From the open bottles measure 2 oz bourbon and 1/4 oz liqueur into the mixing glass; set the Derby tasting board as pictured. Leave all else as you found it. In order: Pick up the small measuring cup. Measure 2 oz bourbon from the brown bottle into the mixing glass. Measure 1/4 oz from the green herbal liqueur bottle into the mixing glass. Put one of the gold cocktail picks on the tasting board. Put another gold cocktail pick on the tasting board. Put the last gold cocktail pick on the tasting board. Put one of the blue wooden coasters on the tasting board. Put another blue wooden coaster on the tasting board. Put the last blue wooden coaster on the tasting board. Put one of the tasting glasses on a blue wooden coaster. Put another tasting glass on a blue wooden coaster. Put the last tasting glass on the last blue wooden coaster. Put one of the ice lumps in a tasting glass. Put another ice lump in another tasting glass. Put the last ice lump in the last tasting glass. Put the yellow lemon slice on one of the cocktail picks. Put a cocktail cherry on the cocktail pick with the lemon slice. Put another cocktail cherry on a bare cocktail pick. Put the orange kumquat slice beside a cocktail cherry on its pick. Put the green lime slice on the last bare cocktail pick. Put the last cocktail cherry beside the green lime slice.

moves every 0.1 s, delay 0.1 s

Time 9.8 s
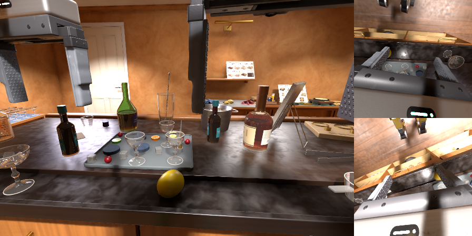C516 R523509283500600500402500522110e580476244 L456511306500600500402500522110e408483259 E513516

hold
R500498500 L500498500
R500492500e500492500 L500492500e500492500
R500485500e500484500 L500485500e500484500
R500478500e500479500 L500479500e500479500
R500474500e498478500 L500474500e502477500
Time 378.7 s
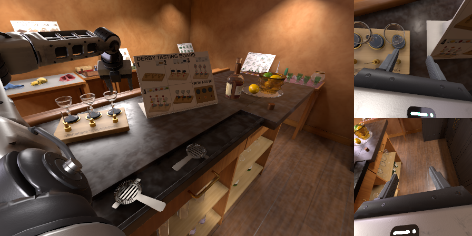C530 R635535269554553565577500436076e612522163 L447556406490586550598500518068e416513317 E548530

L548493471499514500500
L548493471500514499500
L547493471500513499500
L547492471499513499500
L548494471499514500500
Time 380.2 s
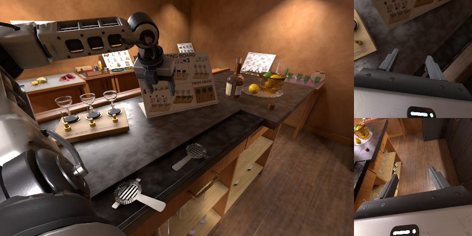C530 R635535269554553565577500436076e612522163 L490549380512587548597500475068e420510320 E548530

B496500500
B492500500
B487500500
B482500500
B478500500
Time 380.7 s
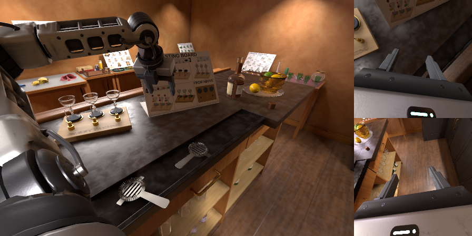C530 R635535269554553565577500436076e613522163 L490549380512587548597500475068e420510321 E548530

B474500500
B470500501
B466500501
B462500500
B458500500
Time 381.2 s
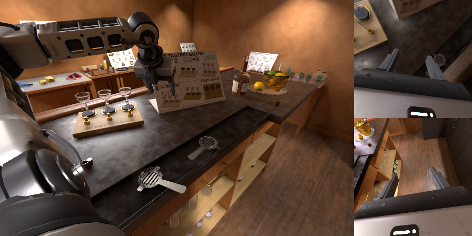C530 R635535269554553565577500436076e613522164 L490549380512587548597500475068e421510322 E548530

B455500500
B451500501
B448500501
B445500500
B442500500
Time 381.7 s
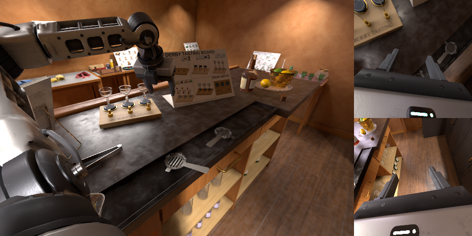C530 R635535269554553565577500436076e614522165 L490549380512587548597500475068e422510322 E548530

B438500500
B436500501
B434500501
B432500501
B429500500
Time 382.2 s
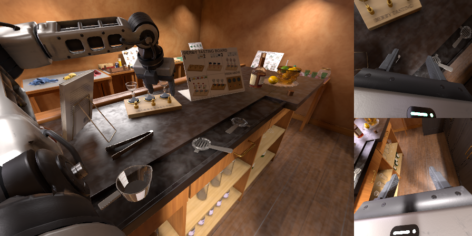C530 R635535269554553565577500436076e615522165 L490549380512587548597500475068e423510323 E548530

B428500500
B426500501
B425500501
B424500501
B424500501
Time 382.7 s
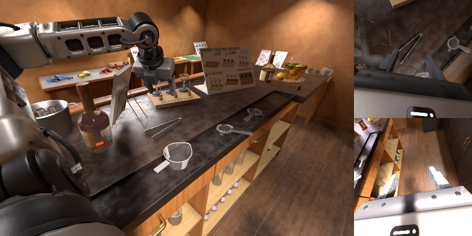C530 R635535269554553565577500436076e615522165 L490549380512587548597500475068e423510323 E548530

B423500501
B423500500
B423500500
B423500501
B424500501
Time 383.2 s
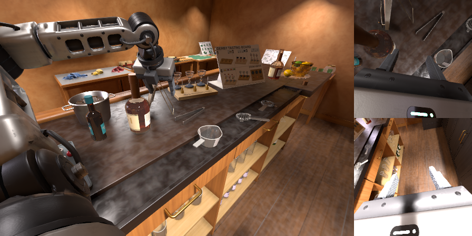C530 R635535269554553565577500436076e615522166 L490549380512587548597500475068e423511323 E548530

B425500501
B426500500
B427500500
B429500501
B430500501
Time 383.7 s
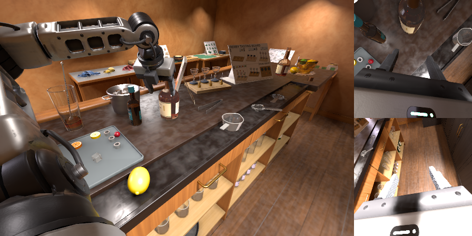C530 R635535269554553565577500436076e615522165 L490549380512587548597500475068e423511323 E548530

B432500501
B435500500
B438500500
B440500500
B443500501
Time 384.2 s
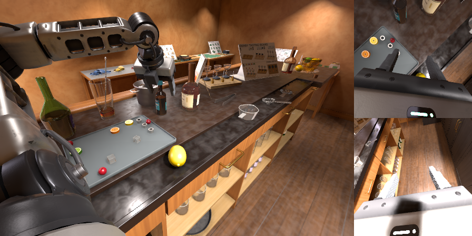C530 R635535269554553565577500436076e614522165 L490549380512587548597500475068e422511323 E548530

B446500501
B449500501
B452500500
B456500500
B460500500
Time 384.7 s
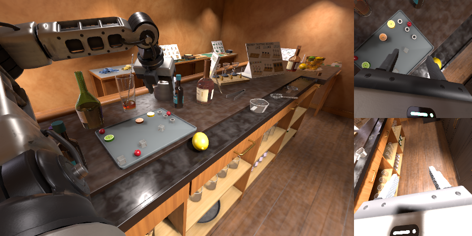C530 R635535269554553565577500436076e614522165 L490549380512587548597500475068e422511322 E548530

B464499501
B468499500
B472500500
B476501500
B481500501
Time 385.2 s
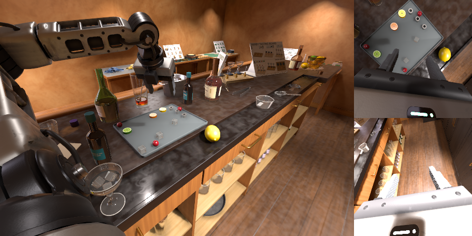C530 R635535269554553565577500436076e613522164 L490549380512587548597500475068e421511321 E548530

B485500500
B489500500
B493500500
hold
hold
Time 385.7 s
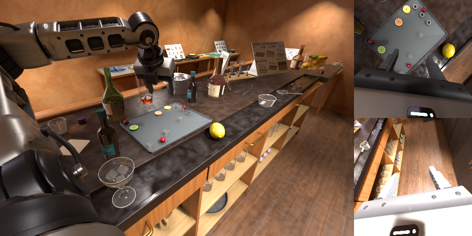C530 R635535269554553565577500436076e612522163 L490549380512587548597500475068e420511321 E548530

hold
hold
hold
L504508507500502500472
L509516514500504500500
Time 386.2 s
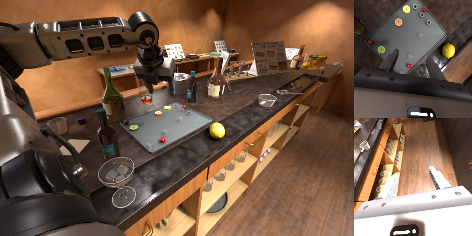C530 R635535269554553565577500436076e612522163 L490549380512587548597500475068e420511320 E548530

L514525521500507500500
L516529526500508500500
L517532529500508500500
L518532529501509499500
L519532528501509499500
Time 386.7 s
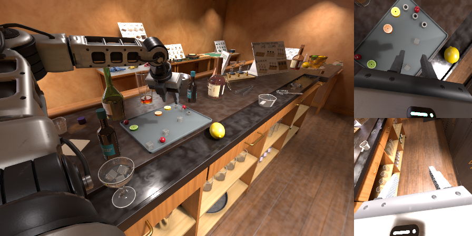C530 R635535269554553565577500436076e612522163 L498564393518587546593500463040e427512327 E548530

L518530527500509499500
L515525523500507500500
L511519518501505499500
L506509510501503499500
L502502503
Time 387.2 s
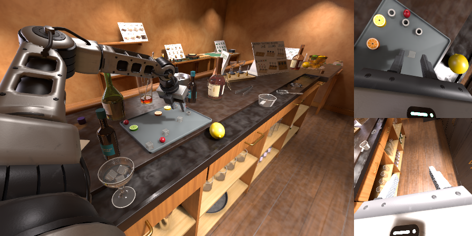C530 R635535269554553565577500436076e612522163 L505578404524587543588500452040e439511334 E548530

L501499500
hold
hold
hold
L500507501500501500500
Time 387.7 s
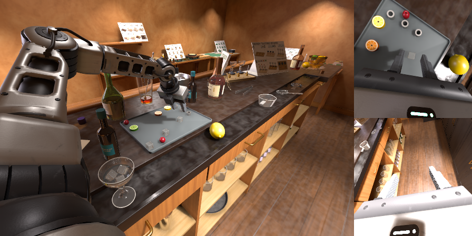C530 R635535269554553565577500436076e612522163 L506578405525587543587500451040e440512334 E548530

L501515501500502500500
L501520501500502500500
L501519501
L501517501
L500514500
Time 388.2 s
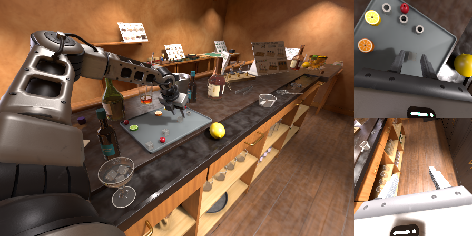C530 R635535269554553565577500436076e612522163 L506586405526587543586500449040e442514336 E548530

L500509500
hold
hold
L500499499500501500477
hold
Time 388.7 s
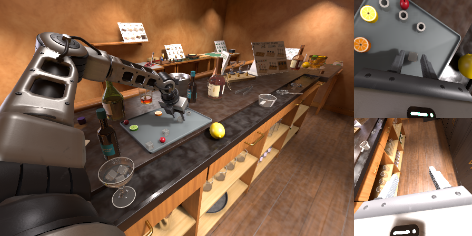C530 R635535269554553565577500436076e612522163 L506589405526587543586500449035e443514336 E548530

L500500500500500500500
hold
hold
hold
hold
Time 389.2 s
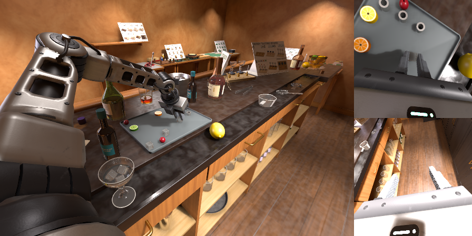C530 R635535269554553565577500436076e612522163 L506589405526587543586500449020e443514336 E548530

hold
hold
hold
L500493500
L500485500
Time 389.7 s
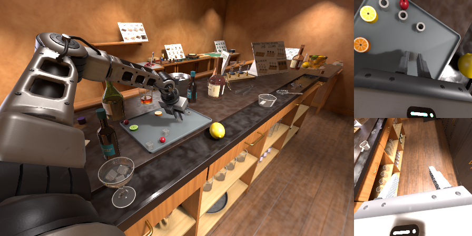C530 R635535269554553565577500436076e612522163 L506588405526587543586500449020e443514336 E548530

L500478497500498500500
L499474493500497500500
L499464488500495500500
L499456483500493500500e489486489
L499450481500492501500e491484489
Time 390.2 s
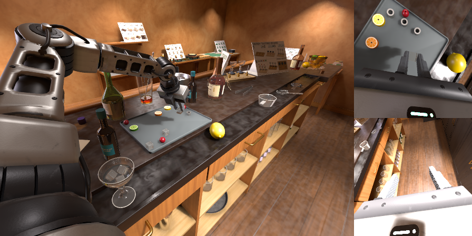C530 R635535269554553565577500436076e612522163 L506573401524586545588500453020e439510333 E548530

L498452482499492501500
L499459485499493500500
L499469489500495500500
L500482493
hold
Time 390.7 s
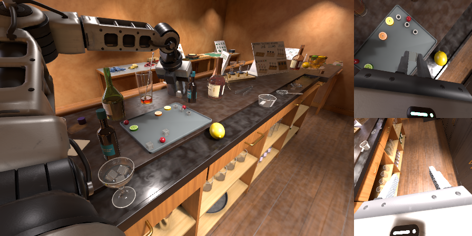C530 R635535269554553565577500436076e612522163 L505553394518586547593500464020e436503328 E548530

hold
hold
hold
hold
B503500500
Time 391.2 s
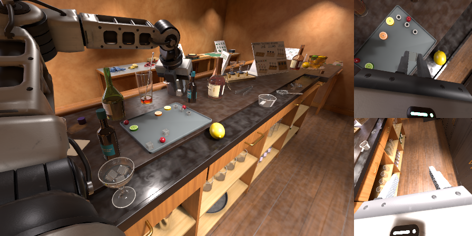C530 R635535269554553565577500436076e612522163 L505552393518587547593500464020e436502327 E548530

B507500500
B511500500
B516500500
B520500500
B525500500
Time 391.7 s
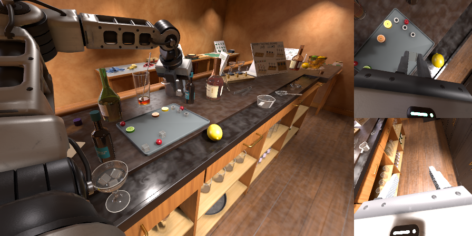C530 R635535269554553565577500436076e611522162 L506552393518586547593500464020e435502327 E548530

B529500500
B534500500
B538500500
B542500500
B545500500
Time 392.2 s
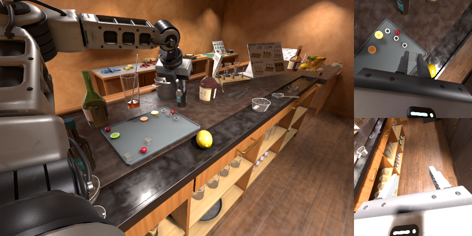C530 R635535269554553565577500436076e610522161 L506552393518586547593500464020e434502326 E548530

B549500500
B553500500
B556500501
B559500501
B562500500
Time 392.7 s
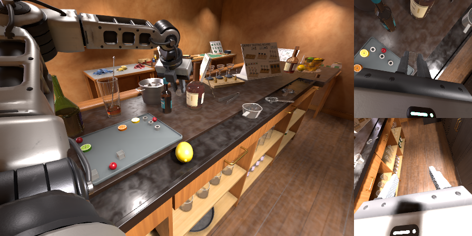C530 R635535269554553565577500436076e610522161 L505552393518587547593500464020e433502325 E548530

B565500500
B567500500
B570500500
B571500500
B573500500
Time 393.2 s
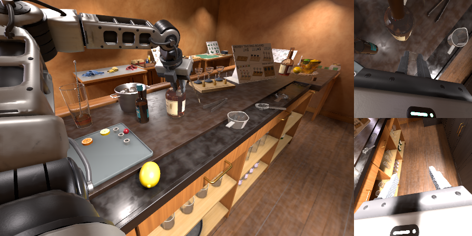C530 R635535269554553565577500436076e609522160 L506552393518586547593500464020e433502325 E548530

B574500500
B575500500
B576500500
B577500501
B577500501
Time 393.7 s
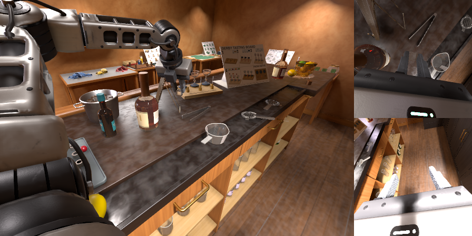C530 R635535269554553565577500436076e609522160 L505552393518586547593500464020e433502325 E548530

B577500500
B576500500
B575500500
B575500500
B574500500
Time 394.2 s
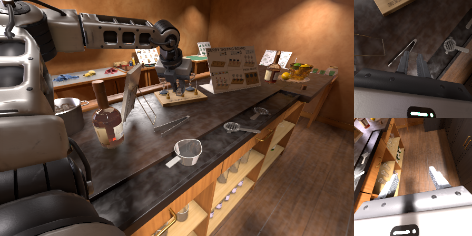C530 R635535269554553565577500436076e609522160 L505552393518587547593500464020e433502325 E548530

B572500500
B570500500
B568500500
B566500501
B564500501
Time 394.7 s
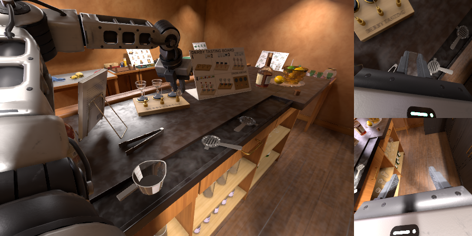C530 R635535269554553565577500436076e609522160 L505552393518587547593500464020e433502325 E548530

B561500500
B558500500
B555500500
B551500500
B547500500
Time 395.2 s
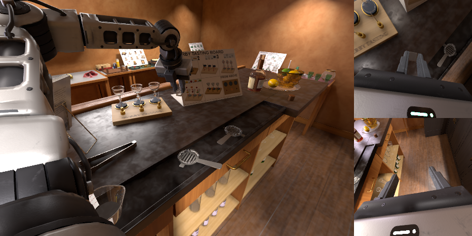C530 R635535269554553565577500436076e610522161 L505552393518587547593500464020e433502326 E548530

B544500500
B540500500
B536500500
B531500500
B527500500
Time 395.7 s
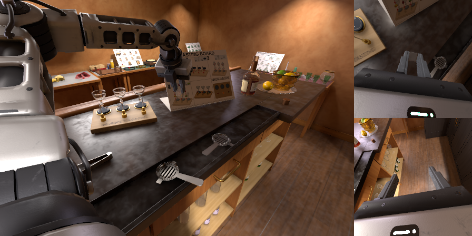C530 R635535269554553565577500436076e611522161 L505552393518587547593500464020e434502326 E548530

B523500500
B519500500
B514500500
B509500500
hold
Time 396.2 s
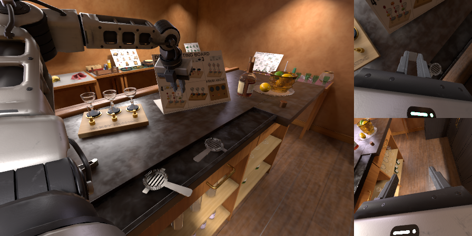C530 R635535269554553565577500436076e611522162 L505552393518587547593500464020e435502327 E548530

hold
hold
hold
hold
L487500503500497500500
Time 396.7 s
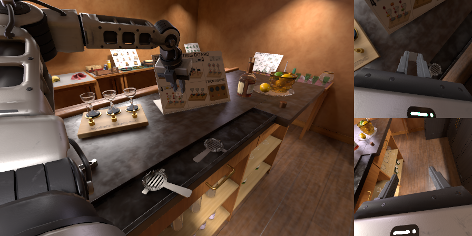C530 R635535269554553565577500436076e612522163 L505552393518586547593500464020e436502327 E548530

L472500505500493500500
L458500508500489500500
L451500510500487500500
L448500511500486500500
L447501511500486501500
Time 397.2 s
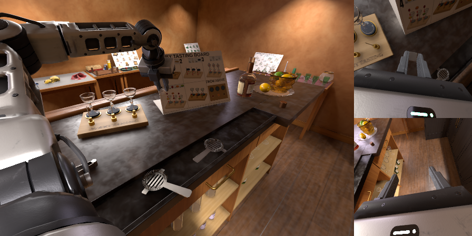C530 R635535269554553565577500436076e612522163 L487552397511586549598499480020e426508325 E548530

L446501510500486501500
L446500510500486501500
L445500510500486501500
L445500510499486501500
L446500510499486500500
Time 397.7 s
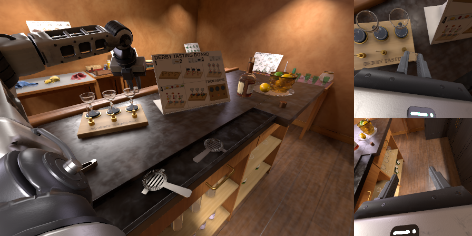C530 R635535269554553565577500436076e612522163 L458552402498586550600500505020e416515319 E548530

L446500510500486500500
L446500509500486501500
L446499509500486501500
L447500510500486500500
L447500510501486500500
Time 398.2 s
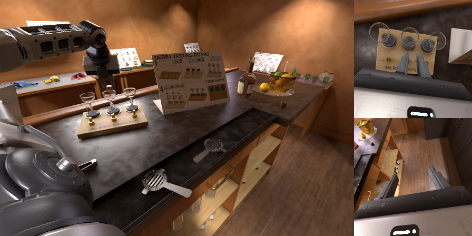C530 R635535269554553565577500436076e612522163 L430552407485587547595500530020e413512314 E548530

L448500510500487501500
L450501509500487501500
L463506506500490501500
L477510504500494501500
L490508502
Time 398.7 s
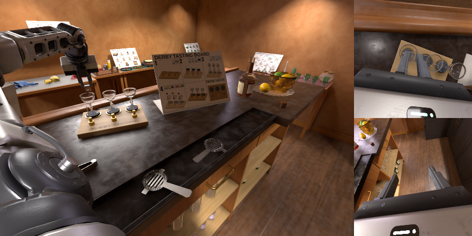C530 R635535269554553565577500436076e612522163 L406554411475587543587500550020e414514316 E548530

L497503501
hold
hold
L500505500
L500511499
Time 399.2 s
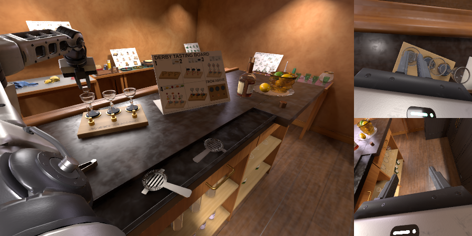C530 R635535269554553565577500436076e612522163 L404555412474587543586500551020e414515317 E548530

L500513499
L500512500
L500513500
L500512500
L500507500
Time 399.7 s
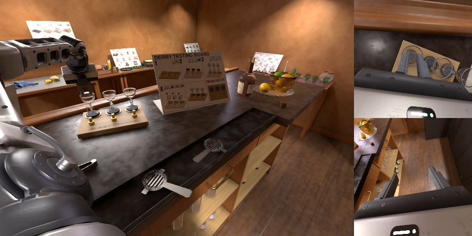C530 R635535269554553565577500436076e612522163 L404562412474587543586500551020e413516316 E548530

hold
hold
L500500500
L500500500500500500510
L500500500500500500503
